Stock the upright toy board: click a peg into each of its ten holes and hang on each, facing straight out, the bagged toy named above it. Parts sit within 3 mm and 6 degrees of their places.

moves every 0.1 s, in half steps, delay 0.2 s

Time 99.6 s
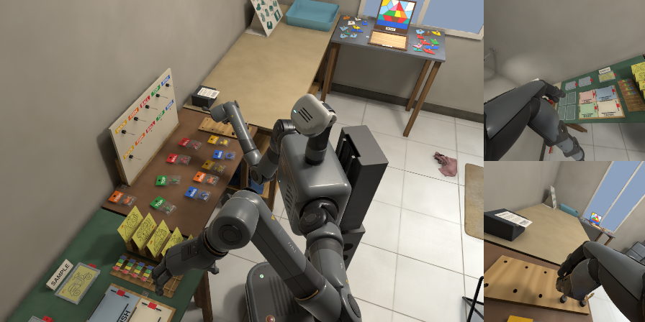C546 R482806616489594532558480579007t517533623i524557625m506557624r487551621e527798514 L470688341500600499599500513096t517513622i529394623m506393625r482393621e553707325

R405490415535496536500e555510520
R405492417531492539500e544504539
R404492416530488543500e531500555
R404492416526486545500e514494566
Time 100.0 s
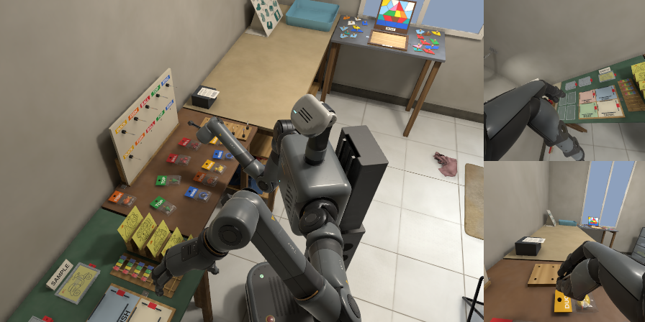C546 R460802597468576556564474572007t517533623i524557625m506557624r487551621e535801508 L471688341500600500599500513096t517513622i529394623m506393625r482393621e553707325

R403494419524484545500e496488565
R406494422519480546500e481490536
R407492423516474546500e473496504
R406490422512470547500t501509498i499493498e468496490
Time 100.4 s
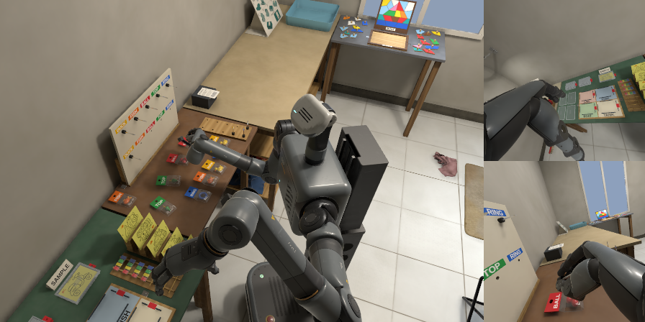C546 R438800579441548565565480573006t517534623i524556625m506557625r487551621e538799521 L470688341500600500599500513096t517513622i529394623m506393625r482393621e553707325

R407490423506470546500t501510498e464494490
R412492435504468543500t501511497i499492497m500495498
R416494450503470539500
R424494476502480524500
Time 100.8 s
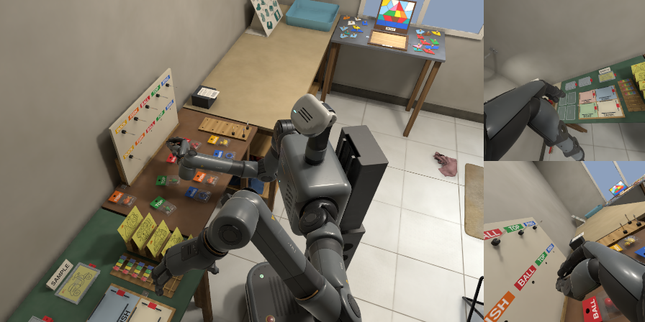C546 R417797562418517554554493584007t517533623i524556625m506557625r487551621e531798520 L470688341500600500599501513096t517513622i529394623m506393625r482393621e553707325

R435496499
R449498510
R463500512
R482498509t501509497i500494498m500496498
